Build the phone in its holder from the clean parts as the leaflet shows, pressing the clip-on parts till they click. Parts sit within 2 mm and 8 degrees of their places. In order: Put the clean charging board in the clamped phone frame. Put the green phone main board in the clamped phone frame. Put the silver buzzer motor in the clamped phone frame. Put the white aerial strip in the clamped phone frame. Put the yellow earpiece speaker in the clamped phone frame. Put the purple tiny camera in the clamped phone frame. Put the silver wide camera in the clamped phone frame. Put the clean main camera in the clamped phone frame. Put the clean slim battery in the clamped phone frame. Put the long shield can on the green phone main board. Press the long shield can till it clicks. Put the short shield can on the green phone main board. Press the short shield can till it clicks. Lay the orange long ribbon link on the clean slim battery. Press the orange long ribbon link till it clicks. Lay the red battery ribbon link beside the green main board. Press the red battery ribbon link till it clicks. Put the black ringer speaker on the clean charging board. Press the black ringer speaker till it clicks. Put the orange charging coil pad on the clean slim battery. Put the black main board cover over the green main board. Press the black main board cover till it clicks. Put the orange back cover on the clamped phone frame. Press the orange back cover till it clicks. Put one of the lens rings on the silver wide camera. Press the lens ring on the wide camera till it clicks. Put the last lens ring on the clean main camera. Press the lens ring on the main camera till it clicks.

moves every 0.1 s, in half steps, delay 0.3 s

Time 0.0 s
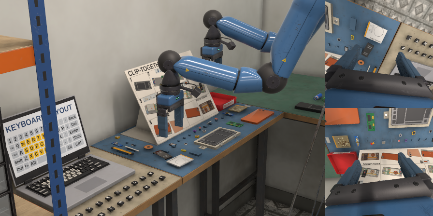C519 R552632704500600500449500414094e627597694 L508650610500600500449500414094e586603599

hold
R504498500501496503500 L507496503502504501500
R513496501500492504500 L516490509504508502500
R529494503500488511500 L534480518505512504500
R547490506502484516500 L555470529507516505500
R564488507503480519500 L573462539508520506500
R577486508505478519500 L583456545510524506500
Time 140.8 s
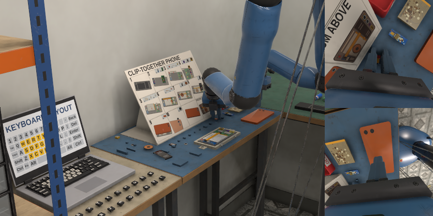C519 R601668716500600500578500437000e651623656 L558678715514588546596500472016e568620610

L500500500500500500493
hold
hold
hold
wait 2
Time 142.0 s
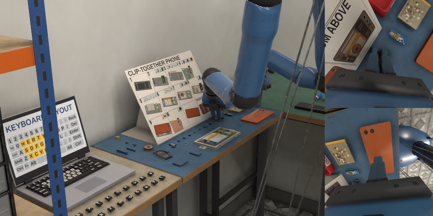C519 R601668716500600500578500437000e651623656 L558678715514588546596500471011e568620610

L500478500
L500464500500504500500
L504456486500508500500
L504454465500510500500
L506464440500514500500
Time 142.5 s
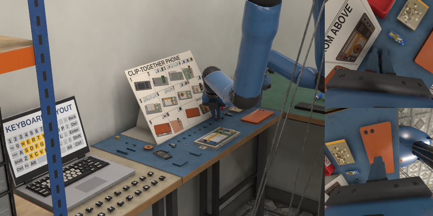C519 R601668716500600500578500437000e651623656 L558674715514588546596500471011e568620610

L508482417500516500500
L507494404500518500500
L507500399500518500500
L509502400500518500500
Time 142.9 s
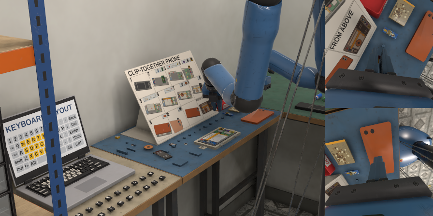C519 R601668716500600500578500437000e651623656 L559666705518588544593500463011e570623600

L511502401500520500500
L509504406498520499500
L507510416498516499500
L505518435500514500500
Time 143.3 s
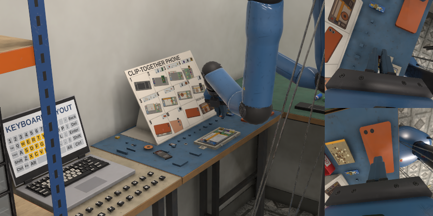C519 R600668716500600500578500437000e651623656 L561665683524588542587500450011e575625582

L504530458500514500500
L502532479500510500500
L501524492
L501516498497502501500
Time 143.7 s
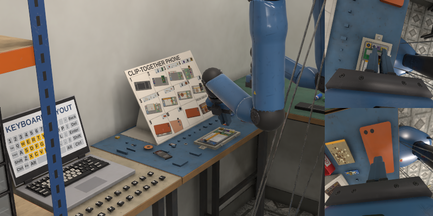C519 R601668716500600500578500437000e651623656 L562668666529588539580500440011e580624572

L500510500
L500506500500500500500
L500504500
hold
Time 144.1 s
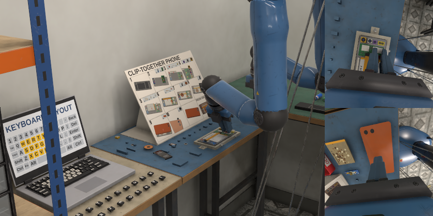C519 R600668716500600500578500437000e651623656 L562673665530588537578500437011e580624571

hold
L500500500
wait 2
L499500502500502500500
hold
L499500502
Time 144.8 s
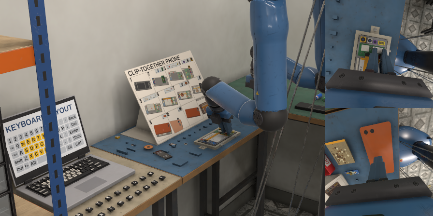C519 R601668716500600500578500437000e651623656 L562674665530588537578500437011e580624571

hold
L499502502
L500504500
hold
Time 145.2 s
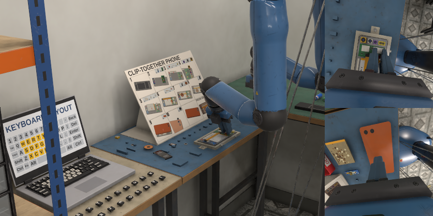C519 R601668716500600500578500437000e651623656 L562674665530588537577500436011e580624572

hold
hold
L500502500500500500504
hold
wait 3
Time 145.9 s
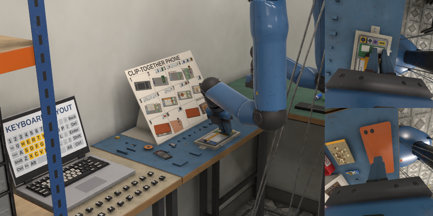C519 R601668716500600500578500437000e651623656 L562675665530588537577500436011e580624572

hold
L500498500
L500494500
L500492500
L500492500
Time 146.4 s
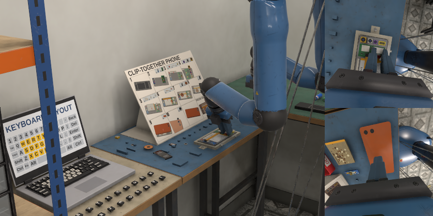C519 R601668716500600500578500437000e651623656 L562675665530588537577500436015e580624572

L500494500493500506485
L497498497483500515500
L494504493470500525500
L493508491461500531500
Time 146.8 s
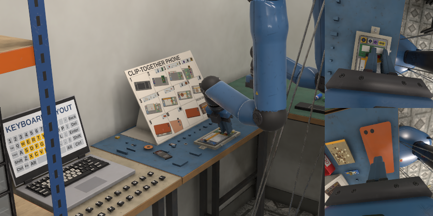C519 R601668716500600500578500437000e651623656 L562673665530588536577500436015e580624572

L493506491461500531500
L493502491467500527500
L494502493476500521500
L498506495
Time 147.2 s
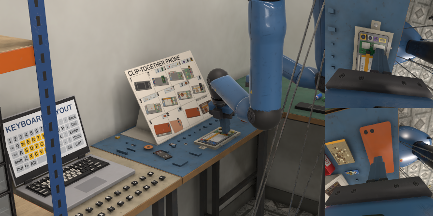C519 R600668716500600500578500437000e651623656 L561674663512598514577500436000e575625580

L501508498
L501510498
L500512500
L500518500
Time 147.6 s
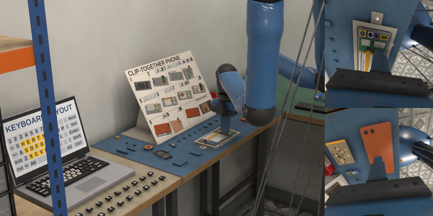C519 R601668716500600500578500437000e651623656 L560675662500600500577500437000e574625584

L500522500
L500526500
L500528500
hold
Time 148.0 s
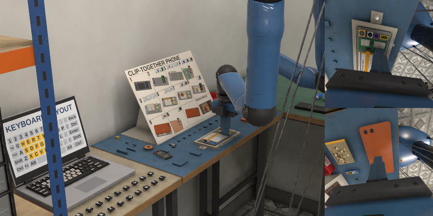C519 R601668715500600500578500437000e651623656 L560676662499600501577501437000e574624584

hold
L500514500
R498500504 L500502500
L500488500
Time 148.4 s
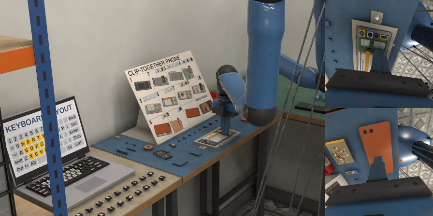C519 R601668715500600500578500437000e651623656 L560676662499600501577501437000e574624584

L496476498500500500531
L477466493
L451464488
L423476483500498500500
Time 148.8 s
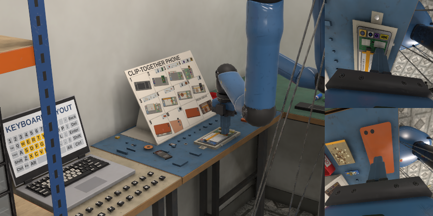C519 R601668716500600500578500437000e651624656 L559673662500600500577500436000e574625584

L403492479
L397500477500498500500
L395500476500498500500
L395500476499498502500
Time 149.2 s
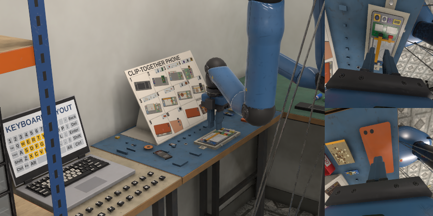C519 R601668716500600500578500437000e651623656 L544668658500600500578500437031e573625586

L400502476499498502500
L411514479499498502500
L427526483499498502500
L456530491
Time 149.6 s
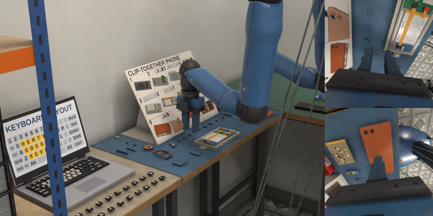C519 R601668716500600500578500437000e651623656 L521668653500600500579500438031e569624590

L484526498
L497516501
hold
hold
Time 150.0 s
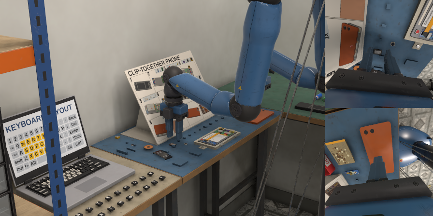C519 R600668716500600500578500437000e651623656 L511674651500600500579500439031e565624593

hold
L500504500500498500500
L502508501501496498500
L502514501
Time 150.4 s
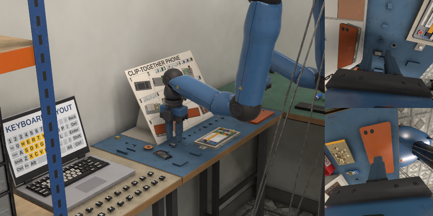C519 R601668716500600500578500437000e651623656 L511675651499600500579500439031e565624592

L500516500
L500514500
L501510498
L501506498
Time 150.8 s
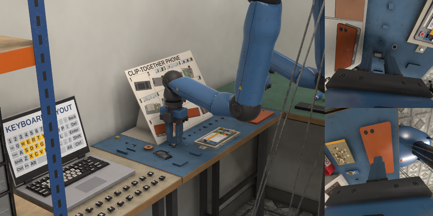C519 R601668716500600500578500437000e651623656 L511678651500600500580500441031e565624592

L500502500
hold
hold
L500500500500500500489
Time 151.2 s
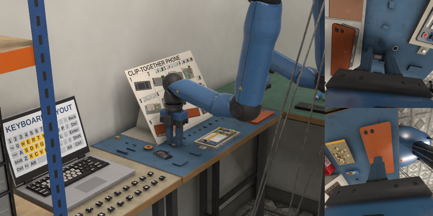C519 R601668716500600500578500437000e651623656 L511679651500600500580500441031e566624592

hold
hold
hold
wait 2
L500498500500500500496
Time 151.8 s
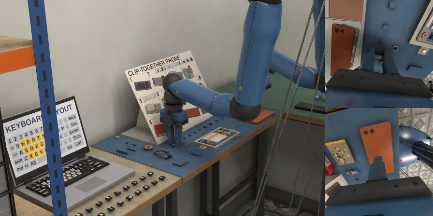C519 R601668716500600500578500437000e651623656 L511679651500600500580500441023e566624592

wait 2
L500500500
L500494500
L500480500
L509464499
L523446497
L551450493498502499500
L583472489498504499500
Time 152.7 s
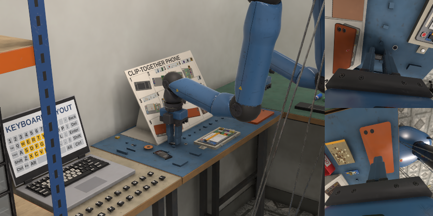C519 R601668716500600500578500437000e651623656 L511676651500600500580500441023e566624592

L601490486500504500500
L606498483
L602506484501504498500
L590518485
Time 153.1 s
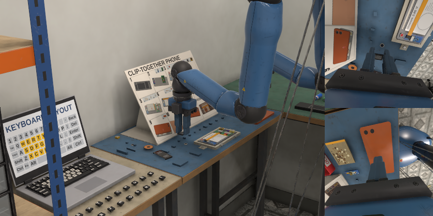C519 R601668716500600500578500437000e651623656 L525668649500600500579500439023e573625585

L562526491
L529528497
L509524499500502500500
L503516499
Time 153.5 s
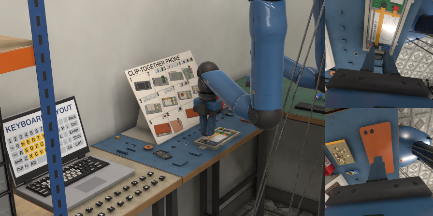C519 R601668716500600500578500437000e651623656 L544669646500600500578500437023e578624575

L500508500
L500504500
L500504500
hold
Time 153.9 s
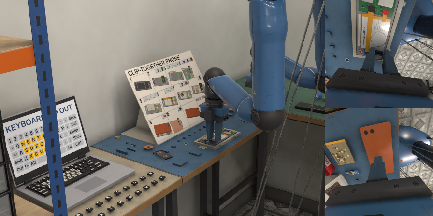C519 R601668716500600500578500437000e651623656 L548674646500600500577500437023e579624573

hold
hold
hold
L501500503501498498500
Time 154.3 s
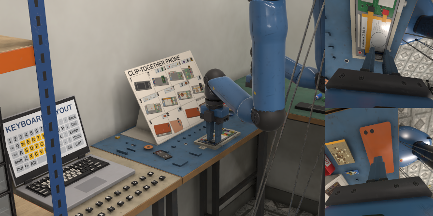C519 R601668716500600500578500437000e651623656 L548675646500600500577500437023e579624573

hold
L500500500
hold
L500502500
hold
L500502500
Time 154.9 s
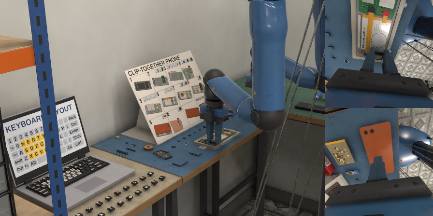C519 R601668716500600500578500437000e651623656 L548675646501600500578500437023e579624573

hold
hold
L500502500500500500510
L500502500500500500504
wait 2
L500500500
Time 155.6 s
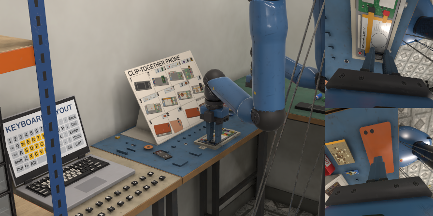C519 R601668716500600500578500437000e651623656 L548676646500600500578500437023e579624573

L500496500
L500494500
L500494500
L500496500500500500473
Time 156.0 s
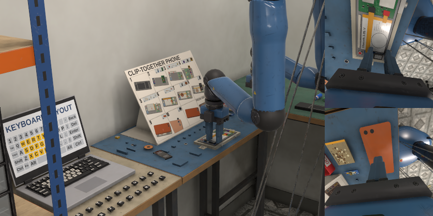C519 R601668716500600500578500437000e651623656 L548675646500600500578500437027e579624573

L501496498
L500498496
L496500494
L494500493
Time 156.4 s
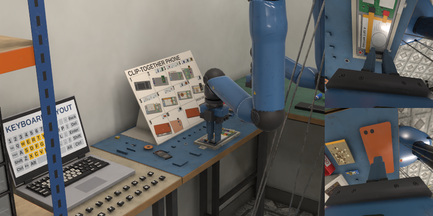C519 R601668716500600500578500437000e651623656 L548674646500600500578500437006e579624573

L497500492
L497500492
hold
L499500497
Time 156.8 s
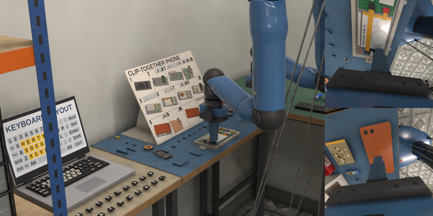C519 R601668716500600500578500437000e651623656 L547674645500600500578500437000e579624572

L500504500
L500508500
L500510500
L500512500
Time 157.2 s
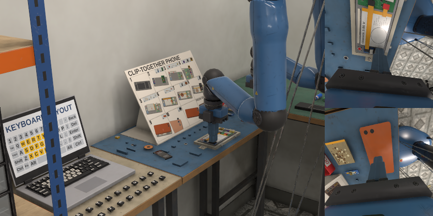C519 R601668716500600500578500437000e651623656 L546675644500600500578500437000e580624571

L501516498
L501522498
L501528498498500499500
L500528500
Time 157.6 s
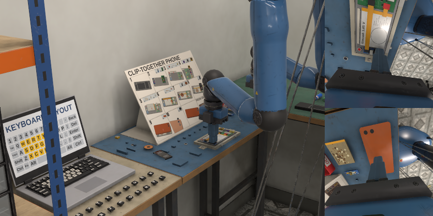C519 R601668715500600500578500437000e651623656 L546675644500600501578500438000e580624571

hold
hold
hold
L500514500
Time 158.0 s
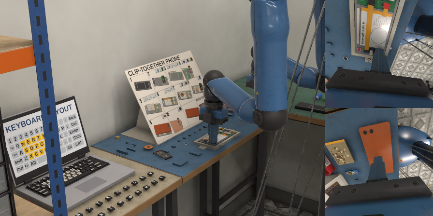C519 R601668715500600500578500437000e651623656 L546676644499600501578501438000e580624572

L500500500
L500492500
L498484499
L490472498
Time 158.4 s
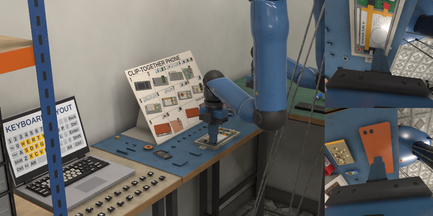C519 R601668716500600500578500437000e651624656 L546675644500600500578500437000e580624572

L477466497500500500540
L450474495500500500540
L424486495500500500540
L407494494500500500540
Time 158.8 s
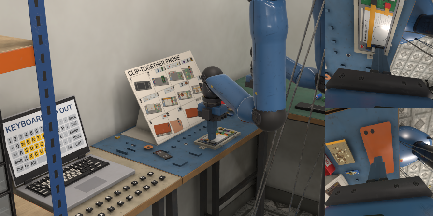C519 R601668716500600500578500437000e651624656 L545671644500600500578500437000e580624572

L398498490499500502540
L394500489497500501530
L394500491
L395500493
